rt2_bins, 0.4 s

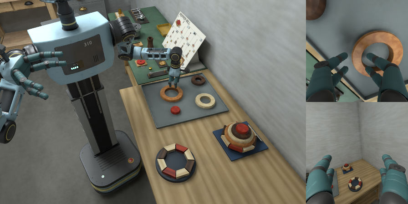R 397 -153 607, 65 76 -7, 75 -65 -11, 112, tips 19 -66 131, 19 66 131, -19 66 131, -19 -66 131. L 137 515 59, 0 0 -100, 64 -77 0, 42, tips 19 29 131, 19 -29 131, -19 -29 131, -19 29 131. Base. Camera 957 -162 984, -59 36 -72, 54 84 -2

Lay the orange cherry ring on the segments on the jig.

0 128 128 128 128 128 128 0 128 128 128 128 128 128 128 128 128 128 128 128 128 127 109 129 131 130 160 128 128 128 128 128 128 128 128 128 128 128 128 128 128 128
